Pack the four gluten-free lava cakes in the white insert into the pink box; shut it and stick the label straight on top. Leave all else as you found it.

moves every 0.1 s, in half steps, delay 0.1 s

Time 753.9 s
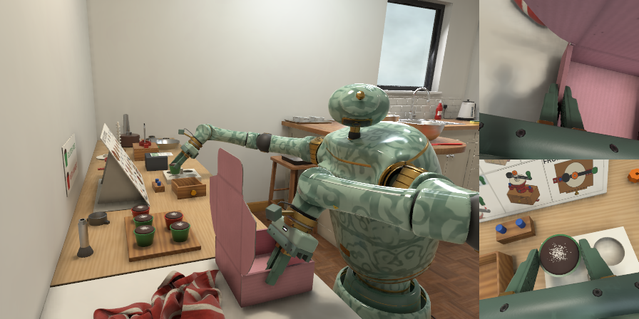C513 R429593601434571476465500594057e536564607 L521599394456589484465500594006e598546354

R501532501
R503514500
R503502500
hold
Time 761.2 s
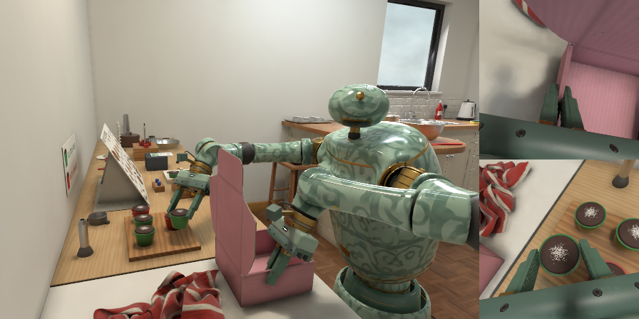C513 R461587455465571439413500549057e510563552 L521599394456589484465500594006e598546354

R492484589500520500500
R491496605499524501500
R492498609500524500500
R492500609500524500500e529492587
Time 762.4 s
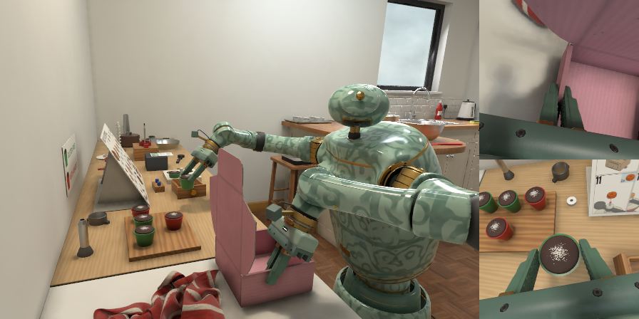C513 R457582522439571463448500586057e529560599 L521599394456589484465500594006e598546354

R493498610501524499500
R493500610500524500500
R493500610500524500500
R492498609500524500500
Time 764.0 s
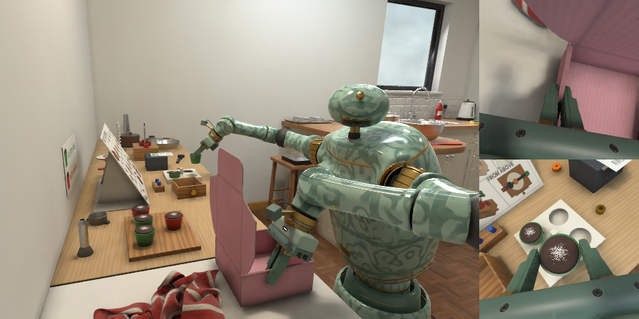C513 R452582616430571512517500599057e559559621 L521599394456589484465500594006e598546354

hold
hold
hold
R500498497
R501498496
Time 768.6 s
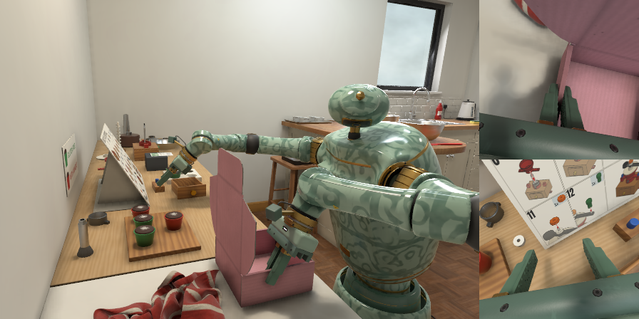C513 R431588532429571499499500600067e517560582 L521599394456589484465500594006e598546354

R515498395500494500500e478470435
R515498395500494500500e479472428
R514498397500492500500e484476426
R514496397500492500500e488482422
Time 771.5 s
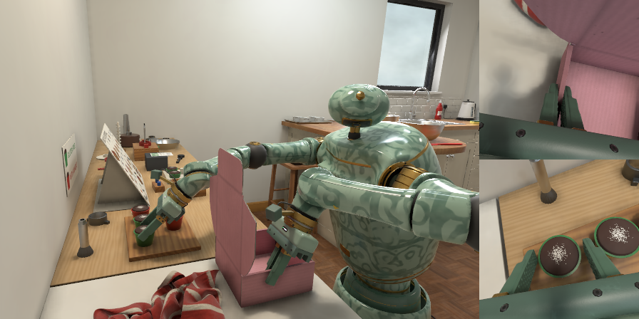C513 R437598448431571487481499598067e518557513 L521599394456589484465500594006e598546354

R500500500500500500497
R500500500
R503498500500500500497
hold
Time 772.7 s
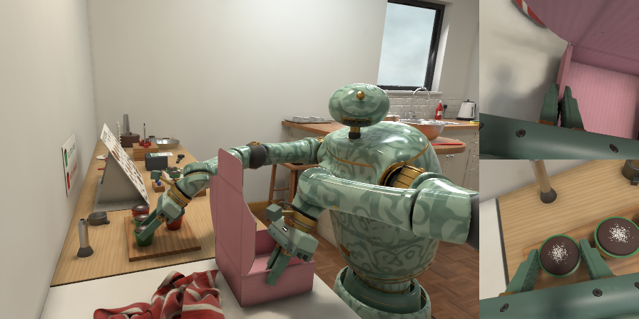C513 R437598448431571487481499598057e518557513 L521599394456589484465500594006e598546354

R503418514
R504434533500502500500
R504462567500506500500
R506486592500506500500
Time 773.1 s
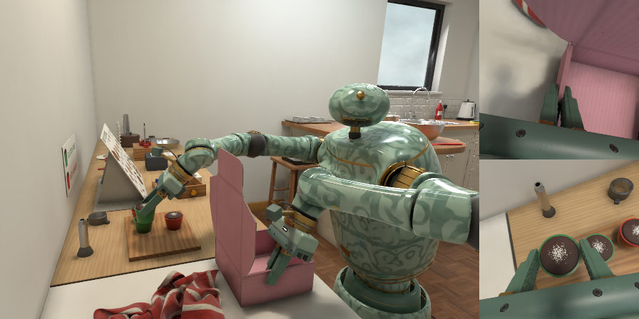C513 R437582453430571488482499598057e517548517 L521599394456589484465500594006e598546354

R506496609500506500500
R507498613500508500500
R509500612500508500500
R509500612500508500500
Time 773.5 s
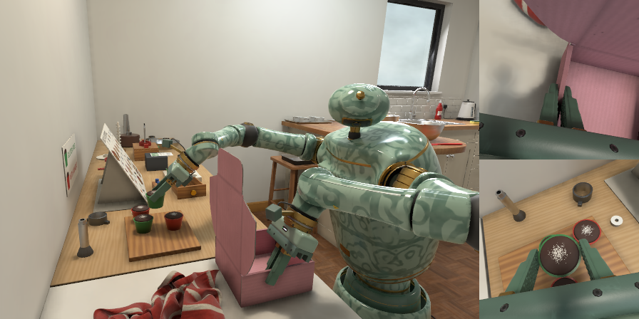C513 R439581476430570491487499599057e511544541 L521599394456589484465500594006e598546354

R509500612500508500500
R509500612500508497500
R507500613500508497500
R506500612500508500500
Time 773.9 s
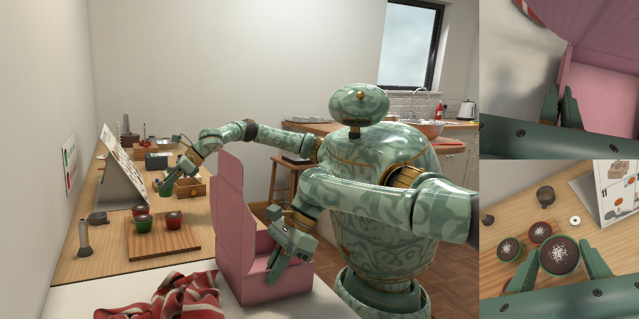C513 R442581500430571495493500600057e513543564 L521599394456589484465500594006e598546354

R507498613501508501500
R509498612501508499500
R509500612501508499500
R507500610500508500500
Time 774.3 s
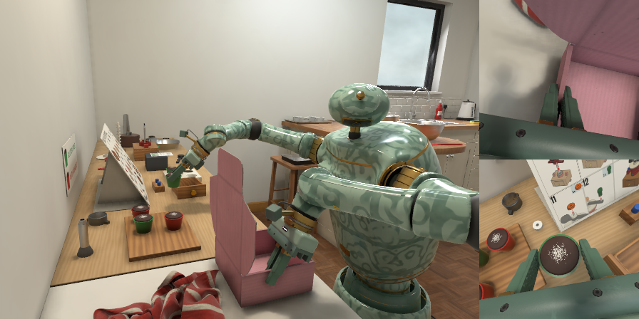C513 R444581525429571499498500600057e520544583 L521599394456589484465500594006e598546354

R507500610500508500500e549508573
R509498609500506500500e550508566
R509496609500508500500e552514561
R509498609501508499500e549516553
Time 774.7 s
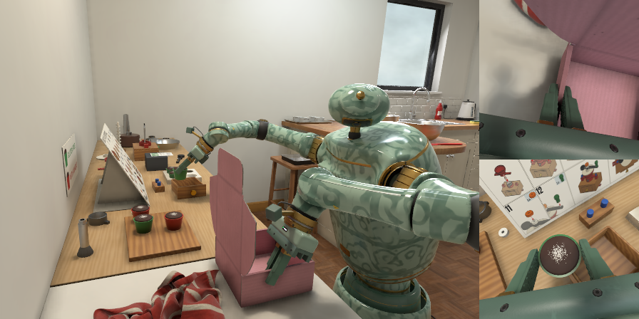C513 R446581549429571503504500600057e530546599 L521599394456589484465500594006e598546354

R507498610503508500500e550516549
R509498609500508500500e552516544
R509498612500508500500e555512542
R507498610501508501500
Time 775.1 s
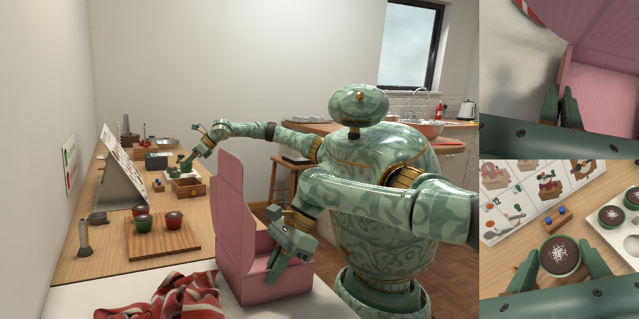C513 R448581573430571507509500600057e542550611 L521599394456589484465500594006e598546354

R507498608501508501500
R509498609500508500500
R510496610500506500500
R509496600500506500500
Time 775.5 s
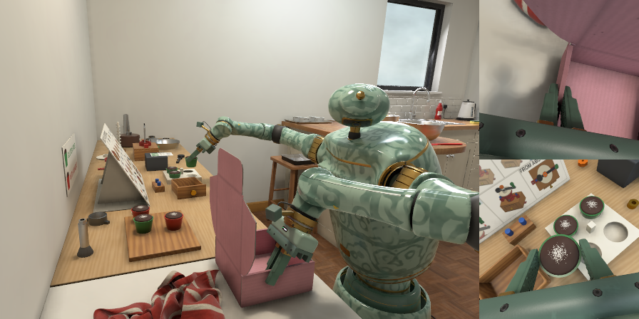C513 R450582598430571511515500599057e553554618 L521599394456589484465500594006e598546354

R507498561
R501500518
R501498501
R501498499
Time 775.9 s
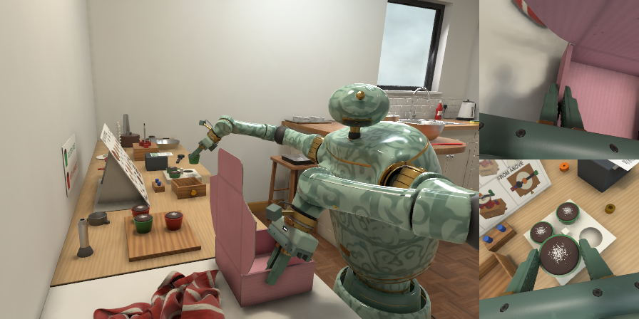C513 R451582609430571512517500599057e557555620 L521599394456589484465500594006e598546354

hold
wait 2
R500498497
hold
hold
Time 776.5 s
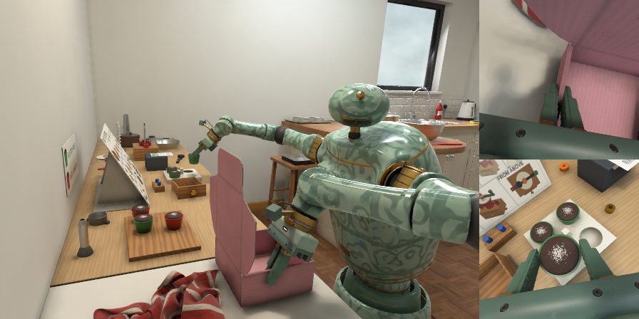C513 R451582608430571512517500599057e557555620 L521599394456589484465500594006e598546354

R503498500
hold
R496516501
R484548501
R483570500
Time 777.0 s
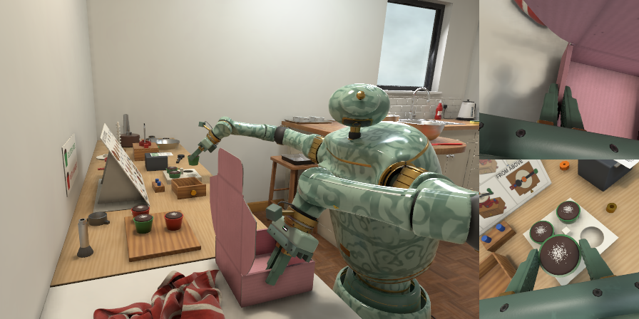C513 R450585608430571512517500599057e557555620 L521599394456589484465500594006e598546354

R492576500
R500562500
R503542500
R503524500
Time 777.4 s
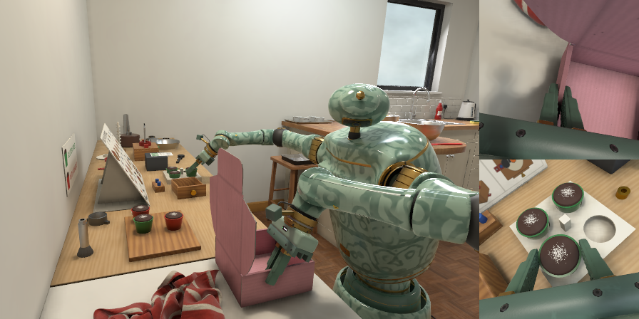C513 R448600609430571513517499599057e555558619 L521599394456589484465500594006e598546354

R501508499
R501502499
hold
hold
R501500499500500500507
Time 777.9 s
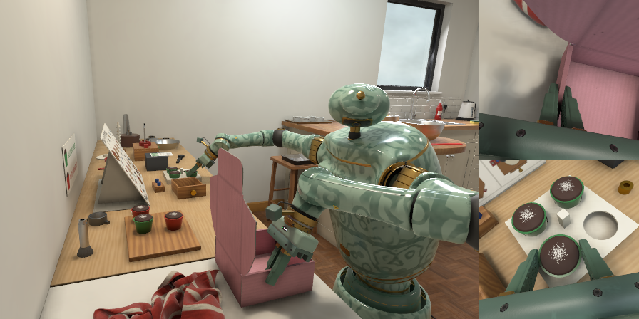C513 R448602609430571513517499598057e555558619 L521599394456589484465500594006e598546354

hold
hold
hold
R500476500
R500440500
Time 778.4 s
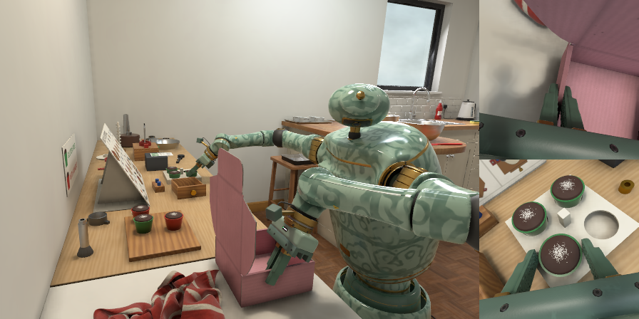C513 R448602608430571513517499598064e555558619 L521599394456589484465500594006e598546354

R500428483
R498444455500502500500e480482491
R494470425e466480483
R491488405e456482476
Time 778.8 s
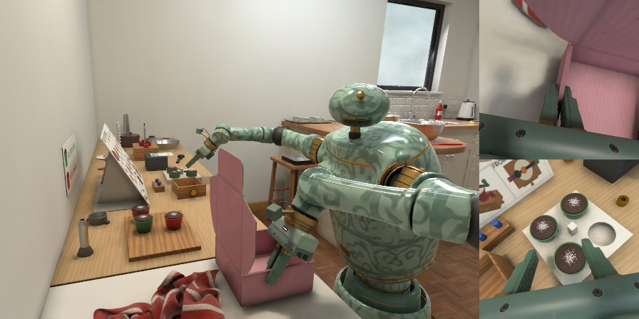C513 R448591605430571512517500598064e554556618 L521599394456589484465500594006e598546354

R491496394500502500503
R491498391
R491498391
R493498390
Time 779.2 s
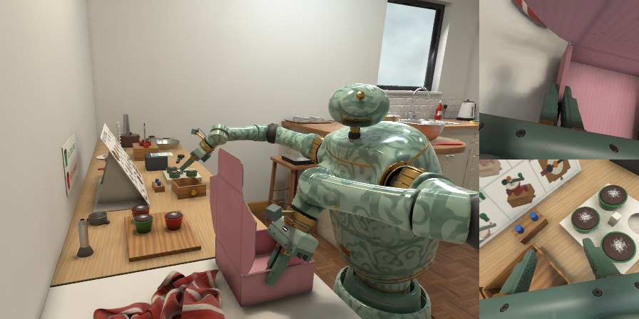C513 R445588581431571514519499598067e543552612 L521599394456589484465500594006e598546354

R491498391500502500500e443478444
R491498391
R491498391499502501503
R493500392
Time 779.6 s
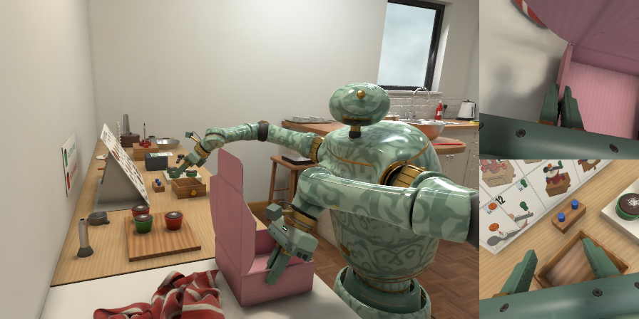C513 R442588556431571515520499598067e530548599 L521599394457589484465500594006e598545354

R491498391500500500500
R491498391
R493498392500502500500e458484409
R493498392
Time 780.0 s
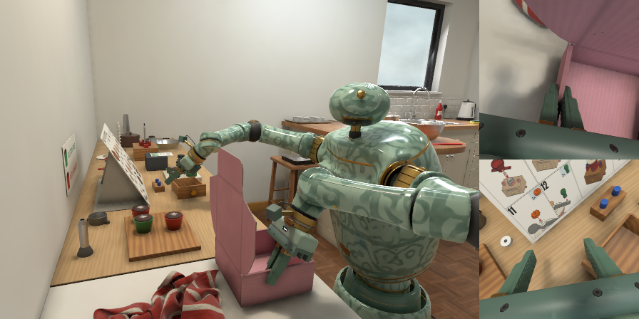C513 R439588532431571515521499598070e519546582 L521599394456589484465500594006e598545354

R493496390500500500503e473484401
R494496391e480480394
R493496392499502501500
R491498391
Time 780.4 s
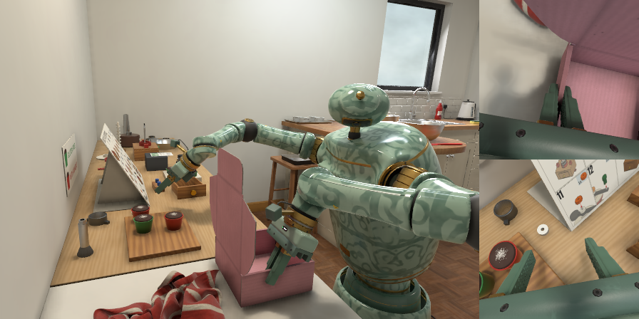C513 R437587508431571516522499597073e512542560 L521599394456589484465500594006e598546354

R491498391
R491498391500500500500
R492498398500502500503
R492498409
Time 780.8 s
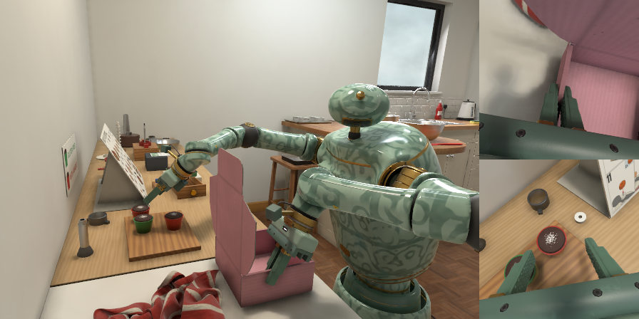C513 R434587484432571517524499597073e512545534 L521599394456589484465500594006e598546354

R494498422
R496496450
R499498482
hold
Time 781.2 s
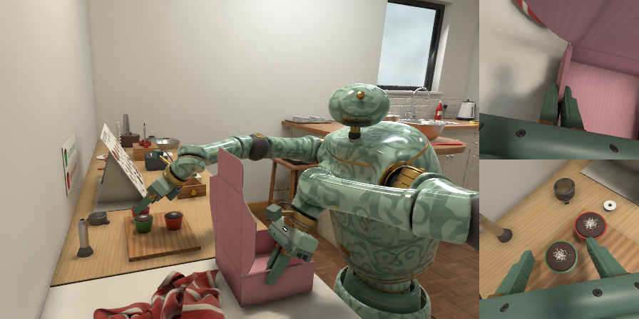C513 R433587467432571518524499597076e520550510 L521599394456589484465500594006e598546354

hold
hold
hold
hold
R501498504
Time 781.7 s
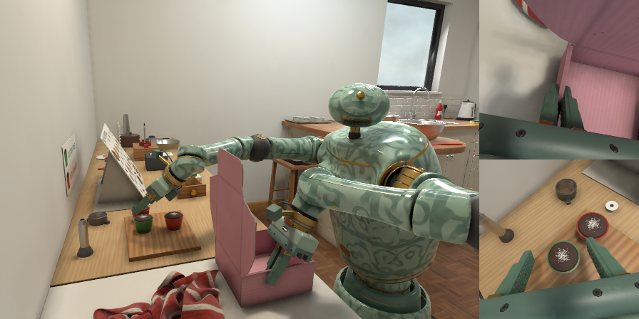C513 R433587467432571517524499597076e520550509 L521599394456589484465500594006e598546354

hold
hold
hold
R496522501
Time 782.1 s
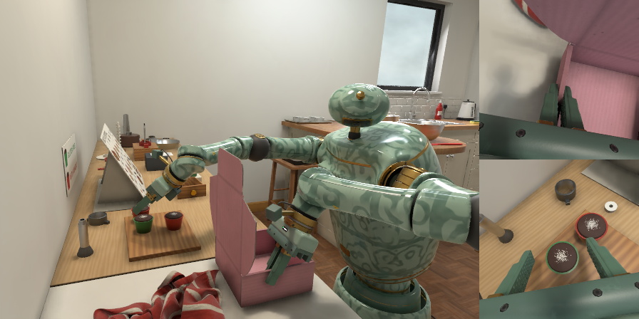C513 R433587467432571517524499597076e519550510 L521599394456589484465500594006e598546354

R490546504500500500497
R491552503
R496540501500500500497
R500522500
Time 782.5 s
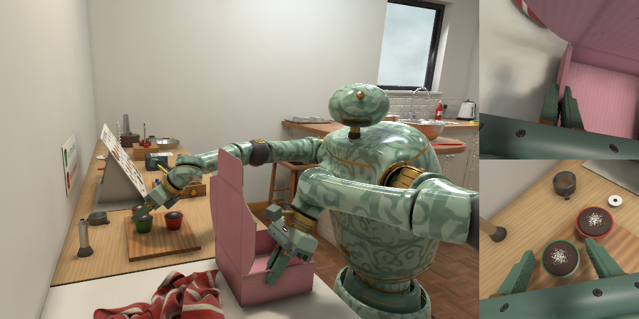C513 R431595468432571518524499597073e520555509 L521599394457589484465500594006e598546354

R503506500499500501497
hold
R501496501500500500497
hold
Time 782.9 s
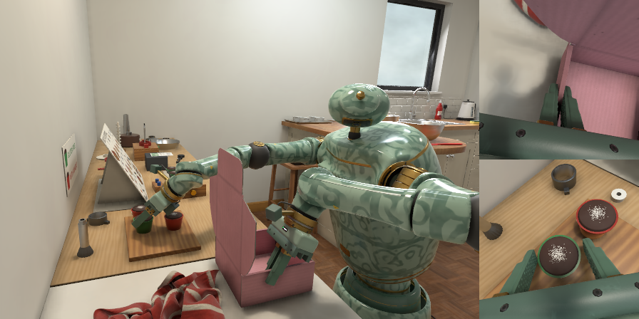C513 R431598468431571517524500597067e519557509 L521599394456589484465500594006e598546354

R500498500500500500497
hold
R503498500500500500497
R503498500
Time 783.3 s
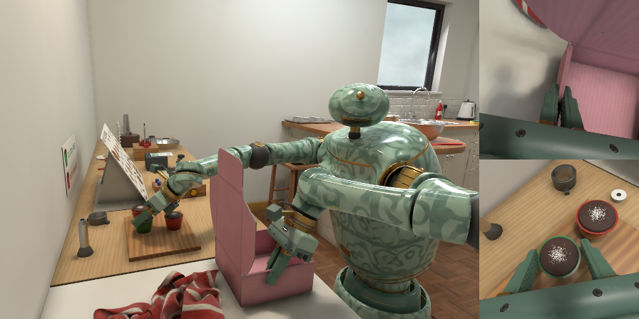C513 R431598468432571518525500597061e520557509 L521599394456589484465500594006e598546354

R501498501500500500497
hold
hold
hold
R500462500
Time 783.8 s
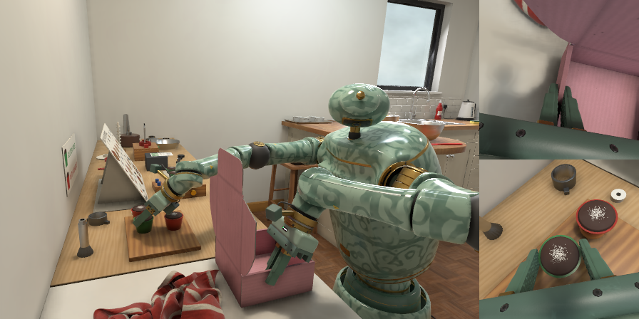C513 R431598468432571518524500597057e520557509 L521599394456589484465500594006e598546354

R500428503
R503420511
R504434527
R504460555500498500500
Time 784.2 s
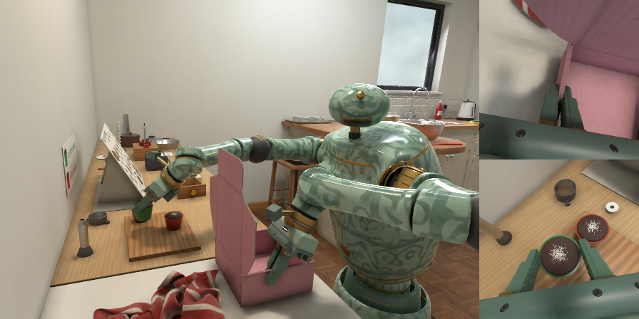C513 R431586468432571517524500597057e520550510 L521599394456589484465500594006e598546354

R508484579500494500500
R510494596500494500500
R513498602500494500500
R513500605500494500500
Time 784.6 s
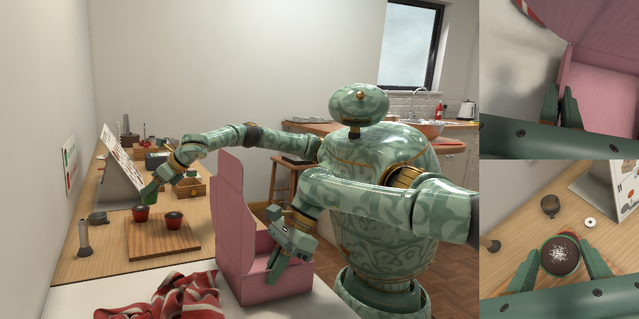C513 R433581484431571515521500598057e513542534 L521599394456589484465500594006e598546354

R512500603500494500500
R512498603500494497500
R513500605500494497500
R512500603500494500500
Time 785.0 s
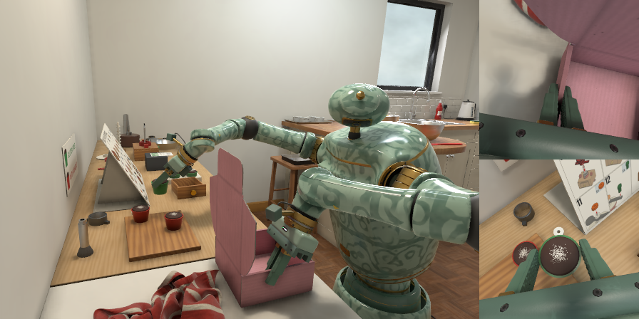C513 R436581507430571512516500599057e513539560 L521599394456589484465500594006e598546354

R510500605500496500500
R512498603501494499500
R512498603501494499500
R512498603500494500500
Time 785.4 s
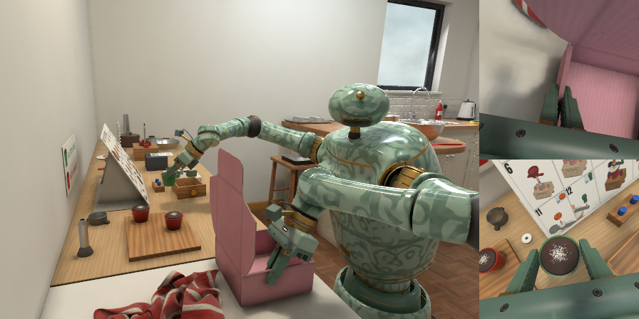C513 R438581530430571509512500599057e520541582 L521599394456589484465500594006e598546354

R513498602500494500500
R512498601500496500500
R510498602500496500500
R512498603500494500500
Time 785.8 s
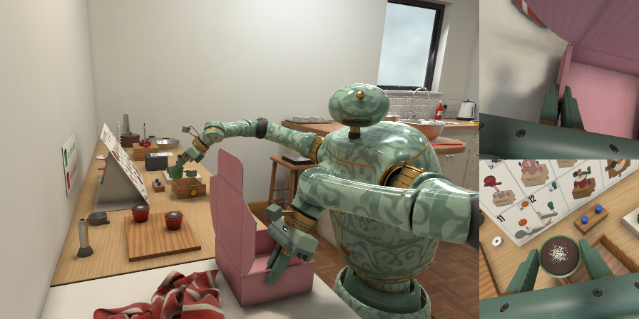C513 R441581552430571505507500600057e531545600 L521599394456589484465500594006e598546354

R512498601500494500500
R512498601500496500500
R512498603500496500500
R512498603501494499500
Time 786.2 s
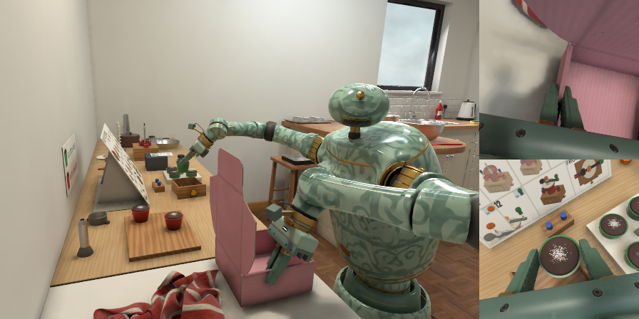C513 R444581575429571502503500600057e543550611 L521599394456589484465500594006e598546354

R512498601503494500500
R513498602501494501500
R513498602500494500500
R512498603500496500500
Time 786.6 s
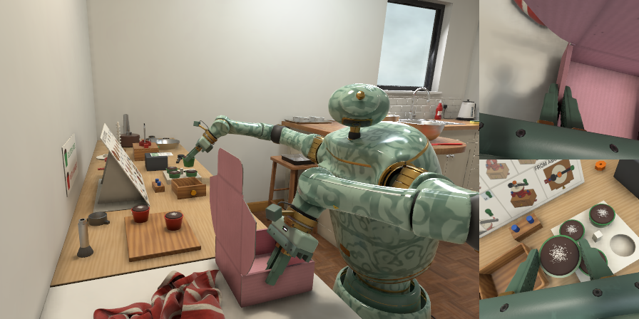C513 R447581597429571499498499600057e554554618 L521599394456589484465500594006e598546354

R512498601500496500500
R512498601500494500500
R512498598500494500500
R509498564
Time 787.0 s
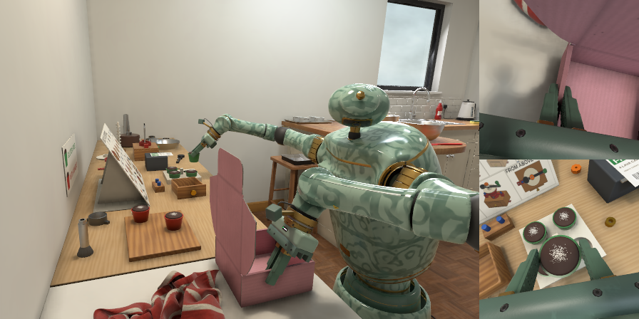C513 R450581620430571495493500600057e559556620 L521599394456589484465500594006e598546354

hold
R500498500503500500500
hold
R499500499
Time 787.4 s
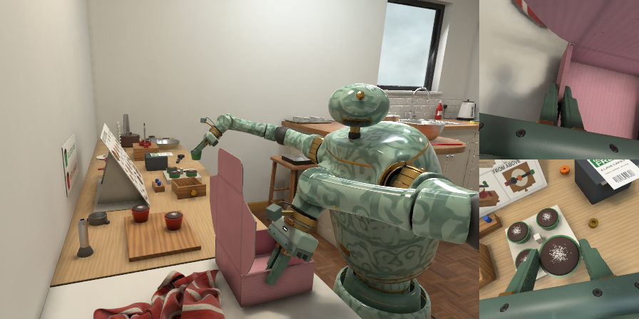C513 R451581628430571494492500600057e559556620 L521599394456589484465500594006e598546354

R472520494
R442544490
R449568491
R476578496
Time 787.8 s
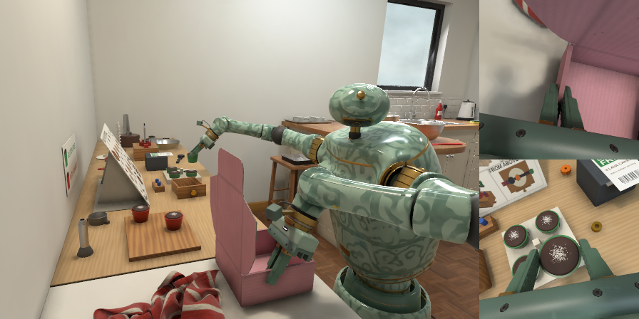C513 R444586627430571495492499600057e553556618 L521599394457589484465500594006e598546354

R496564501499500501500
R500544500
R501524499
hold
